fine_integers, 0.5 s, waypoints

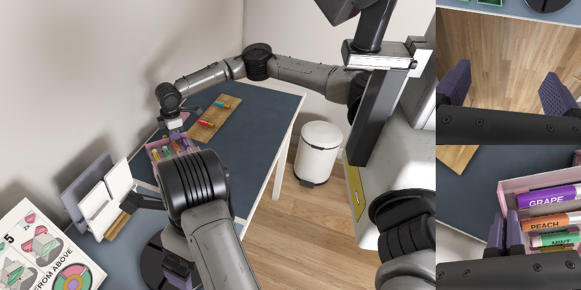R 634 -287 70, -1 1 -100, -58 82 1, 2. L 401 299 364, 2 0 -100, -32 -95 0, 94. Base. Camera 322 538 834, 13 -72 -68, -99 -16 -1
63407,-28687,6979,9534,-29889,-212,247,40138,29943,36428,-30988,5026,-275,9400,0,0,0

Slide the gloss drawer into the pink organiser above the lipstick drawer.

61916,-26583,6998,9541,-29894,-273,37,40138,29904,36405,-30989,5027,-277,9400,4,0,0
